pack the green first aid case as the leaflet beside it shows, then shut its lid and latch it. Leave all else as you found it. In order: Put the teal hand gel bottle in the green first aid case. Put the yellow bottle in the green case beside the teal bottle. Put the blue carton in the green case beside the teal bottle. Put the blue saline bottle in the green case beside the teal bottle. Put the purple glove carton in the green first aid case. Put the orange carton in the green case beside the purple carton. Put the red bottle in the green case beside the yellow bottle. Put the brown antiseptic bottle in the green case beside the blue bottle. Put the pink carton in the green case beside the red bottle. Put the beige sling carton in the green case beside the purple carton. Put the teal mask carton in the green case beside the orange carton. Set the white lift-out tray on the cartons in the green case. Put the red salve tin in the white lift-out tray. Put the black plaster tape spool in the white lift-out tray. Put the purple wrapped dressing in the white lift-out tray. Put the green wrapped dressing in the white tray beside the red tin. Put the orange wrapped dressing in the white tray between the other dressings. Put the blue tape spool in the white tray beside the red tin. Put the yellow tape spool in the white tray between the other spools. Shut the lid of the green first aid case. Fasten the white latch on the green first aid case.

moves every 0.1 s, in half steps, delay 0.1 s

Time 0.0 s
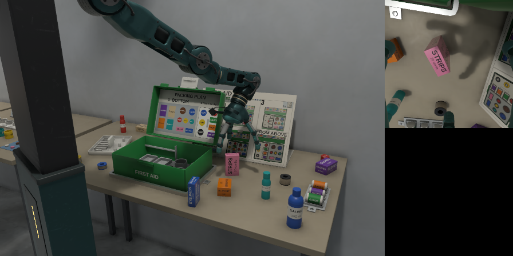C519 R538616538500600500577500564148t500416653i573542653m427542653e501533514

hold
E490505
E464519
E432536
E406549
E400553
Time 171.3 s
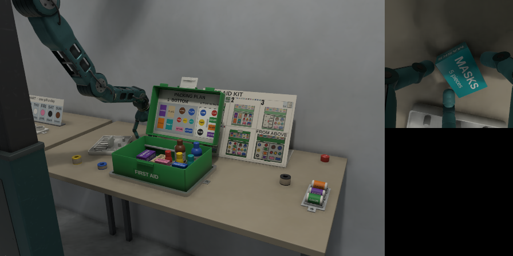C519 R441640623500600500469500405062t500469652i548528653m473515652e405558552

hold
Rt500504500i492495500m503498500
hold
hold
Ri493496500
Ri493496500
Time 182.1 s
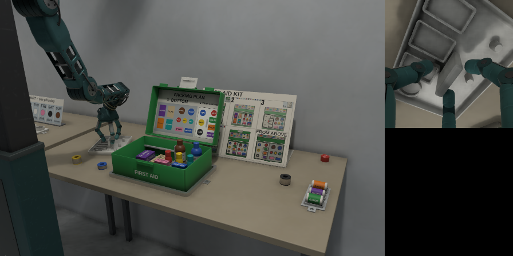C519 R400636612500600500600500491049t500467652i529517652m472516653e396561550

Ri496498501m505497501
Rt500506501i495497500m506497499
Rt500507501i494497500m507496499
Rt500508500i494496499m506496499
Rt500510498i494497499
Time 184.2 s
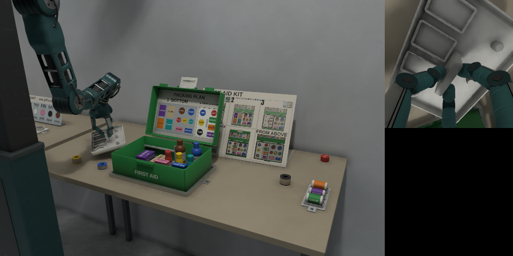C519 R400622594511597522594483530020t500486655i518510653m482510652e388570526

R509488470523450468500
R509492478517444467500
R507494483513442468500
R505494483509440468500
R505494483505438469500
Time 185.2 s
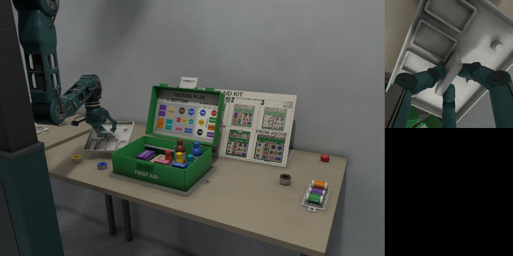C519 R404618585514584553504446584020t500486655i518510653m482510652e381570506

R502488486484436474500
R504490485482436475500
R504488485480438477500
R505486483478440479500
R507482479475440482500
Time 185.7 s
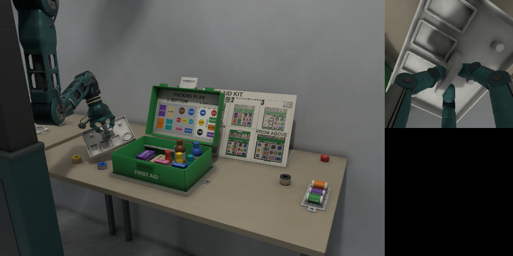C519 R405615581505590544448465578020t500486655i518510653m482510652e382570506

R508476476473440484500
R515468469476444490500
R524458460481454495500
R541452453488472502500
R559450450492488503500
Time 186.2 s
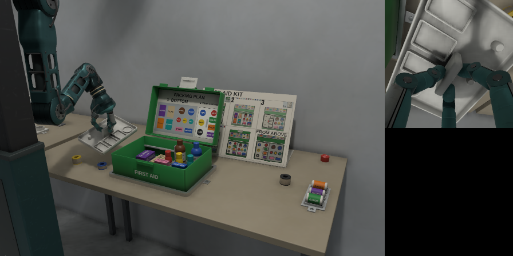C519 R410606572496596527417482552020t500486655i518510653m482510652e381570506

R581464448484494499500
R597480450470492493500
R610498452466496491500
R614510455472500492500
R607522460481498495500
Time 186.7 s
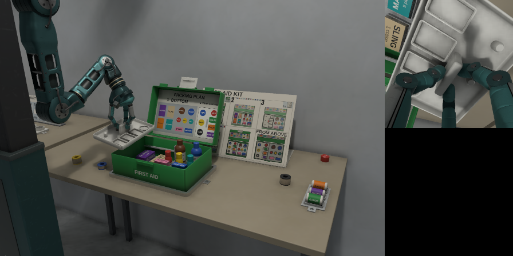C519 R435602558498600507414495551020t500486655i518510653m482510652e384570516

R592530467487492496500
R563534478493490497500
R535534488
R512522496500496498500
hold
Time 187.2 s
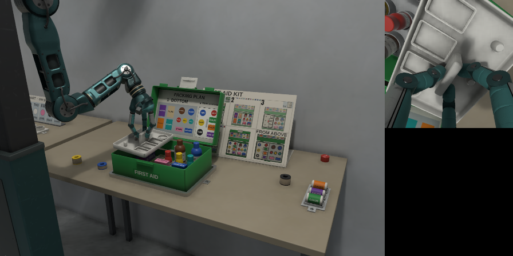C519 R450609553499600501412499547020t500486655i518510653m482510652e388570518

hold
hold
R500496500498502498500
R498492502495502497500
R496496503495502493500
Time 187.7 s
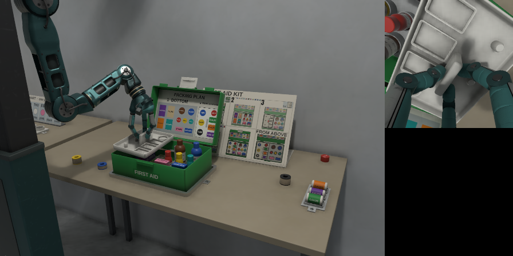C519 R450609553501600499412501547020t500486655i518510653m482510652e388570518

R496502503494500491500
R494504501492500491500
R496504501493502493500
hold
hold
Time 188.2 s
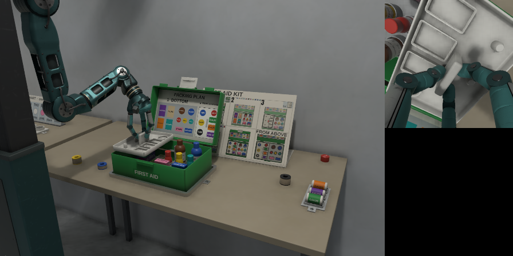C519 R449609553507600494413509548020t500486655i518510653m482510652e386570518

hold
R498516500
R498534498
R498544498500498502500
R500540500
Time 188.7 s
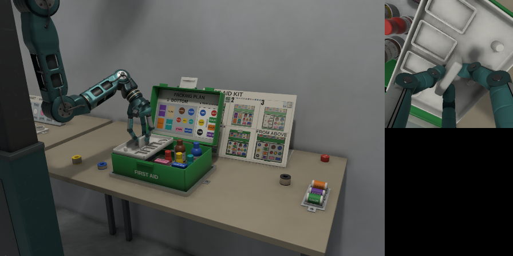C519 R449615553507600494412509547020t500486655i518510653m482510652e385570517

R500532500
R500526500
R500520500
R500514500
hold
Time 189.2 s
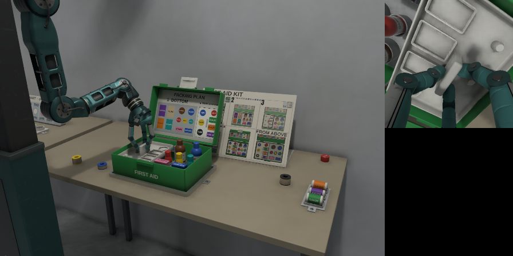C519 R449622553506600494412508547020t500486655i518510653m482510652e385570516

R500502500
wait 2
Rt500496499i505503500m495503500
Rt500495499i504502499m496502499
Rt500495499m496502499
Rt500495499i505503500m495503500
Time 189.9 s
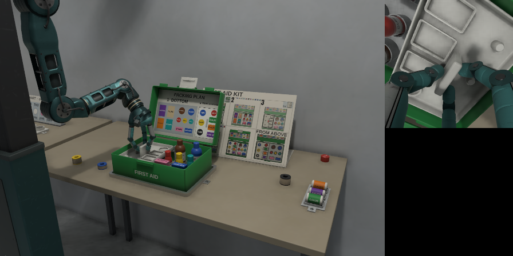C519 R449622553506600494412508547027t500482654i521512652m479512652e385570516

Rt500495500m497502501
Rt500498499i502501500
hold
Rt500502499
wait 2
R500480500
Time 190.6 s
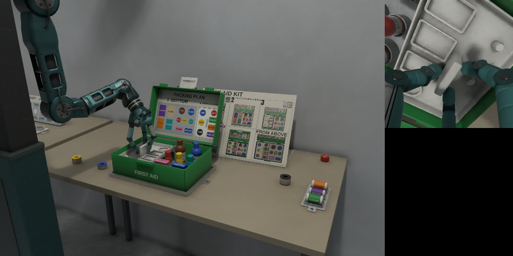C519 R449622553506600494412508547034t500480653i524514652m476514653e385570516

R500460500
R508436499500502500500
R518422499500504500500
R544408499500510502500
R568402497500512502500
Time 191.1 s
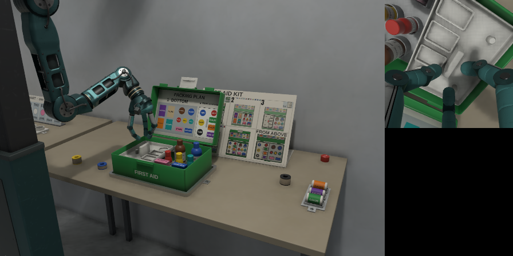C519 R453605553506600495414508550034t500480653i524514652m476514653e390570521

R585400496503512504500
R592404495503510504500
R596404493503506504500
R596406493503502504500
R596408493503496504500
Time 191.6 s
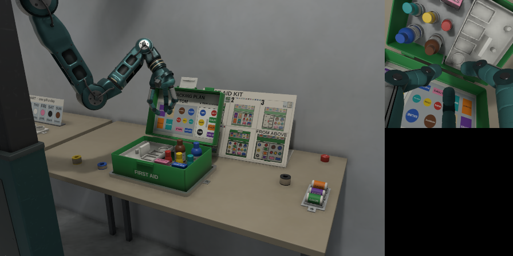C519 R476580551502600497417503556034t500480653i524514652m476514653e415562534

R594408493502492502500
R588414494502490502500
R580424493502488502500
R560444494502490502500
R538462496504492499500
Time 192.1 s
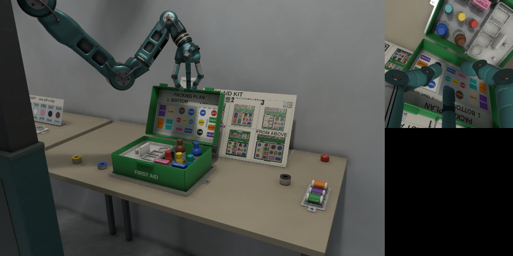C519 R499559549499600500412500548034t500480653i524514652m476514653e438546539

R518480499
hold
hold
hold
hold
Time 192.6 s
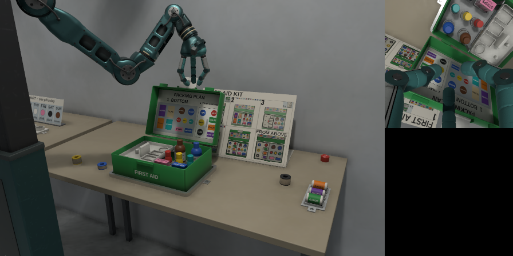C519 R500557550500600501412500547034t500480653i524514652m476514653e440544538

B500500505
B500500512
B500500523
B500500532
R498500502 B500500541
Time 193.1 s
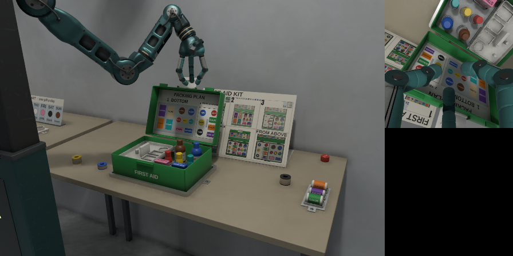C519 R497557556500600501409500542034t500480653i524514652m476514653e438544542

R498500502 B500500549
R498500502 B500500557
B500500564
B500500569
B500500574
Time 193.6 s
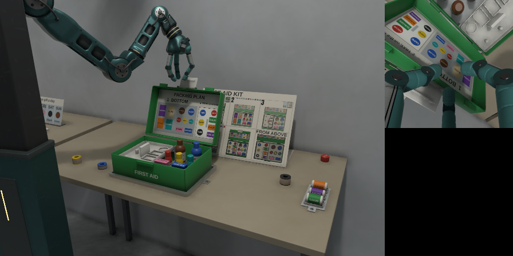C519 R482557581500600501403500523034t500480653i524514652m476514653e427544555

R498500502 B500500579
B500500583
B500500585
B500500585
R498498499500498500500 B500500586
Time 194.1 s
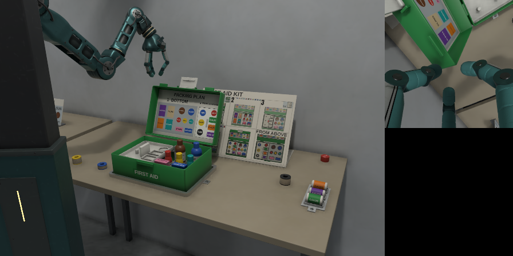C519 R452557609500600501400500493034t500480653i524514652m476514653e407544568

B500500585
B500500583
B500500581
B500500577
B500500571
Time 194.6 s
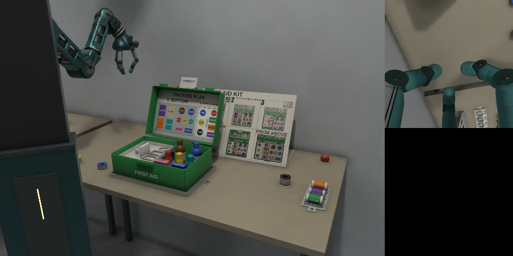C519 R415557627500600500407500463034t500480653i524514652m476514653e385544574

R503500500 B500500565
B499500558
B499500551
B500500542
R502500499500502500500 B501500534
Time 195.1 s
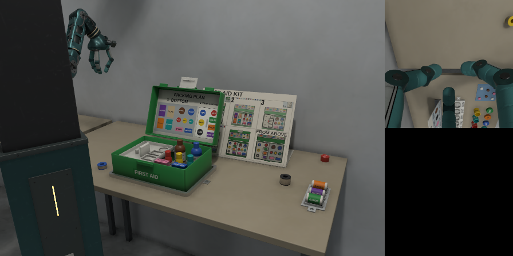C519 R389557633500600500416500445034t500480653i524514652m476514653e369544575

B500500525
B500500516
R503500500
B495500501
B486500499
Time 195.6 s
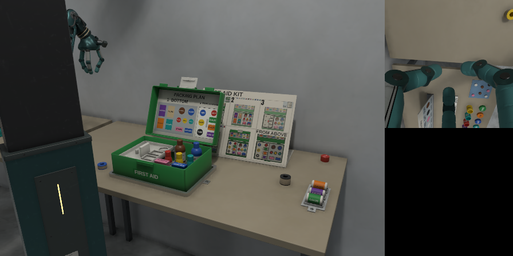C519 R382557633500600500419500442034t500480653i524514652m476514653e365544574

B475500500
B466500500
B456500500
R504496492 B448500500
B442500501
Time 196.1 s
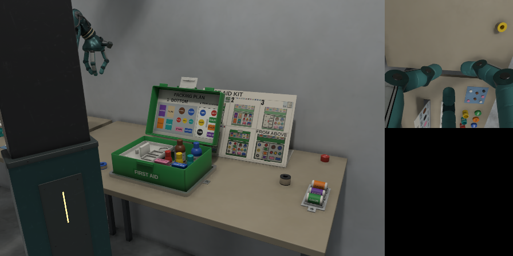C519 R393557618500600500419500442034t500480653i524514652m476514653e377544559

B437500501
B432500501
B429500500
B428500500
B429500500
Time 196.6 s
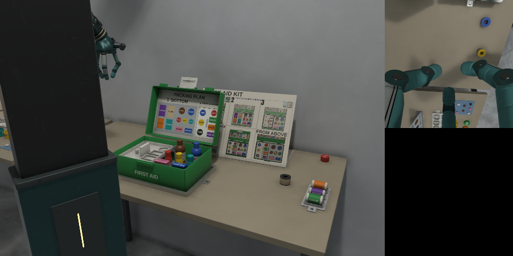C519 R414557589500600500419500442034t500480653i524514652m476514653e397544530

B430500500
B434500500
B439500500
B446500500
B453500500
